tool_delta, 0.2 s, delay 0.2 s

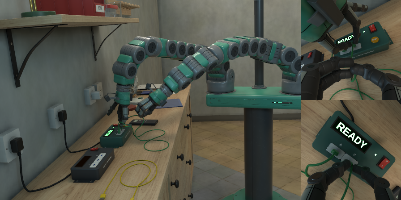R -163 401 1363, -18 98 3, -50 -12 86, 48, tips 0 -9 145, 12 103 128, -12 9 147. L -80 372 1356, -78 62 -7, 30 47 83, 0, tips 0 7 130, 12 -3 130, -12 -2 132. Camera 1279, -2 22 98, 100 8 0

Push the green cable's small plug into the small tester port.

R500500500500500500494t500506495i500500500m500498499 L500500500t500497498i500501500m500504498
